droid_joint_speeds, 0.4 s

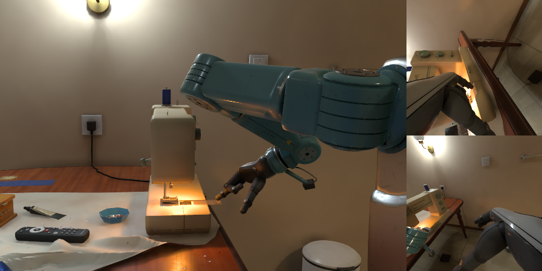R joints 73 44 -33 140 -113 84 -82, 446 -74 273, -3 74 -67, 100 -3 -9, 96, tips 15 -12 123, 21 106 124, 4 106 125. L joints 114 33 -124 116 -126 107 -94, 493 307 69, -23 68 -69, -95 -31 2, 72, tips 15 12 123, 18 -106 124, 6 -44 74. Torso joints 187. Camera -355 522 359, 98 -17 -14, -17 -99 1

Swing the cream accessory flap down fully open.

[0.00, 0.00, 0.00, 0.00, 0.00, 0.00, 0.00, 0.00, 0.000, 0.000, 0.000, 0.000, 0.000, 0.000, 0.000, 0.000, 0.000, -0.06, -0.24, 0.07, -0.82, 0.07, -0.25, -0.40, 0.25, 0.000, 0.000, 0.000, -0.007, 0.000, -0.001, 0.000, 0.000, 0.000, 0.000]
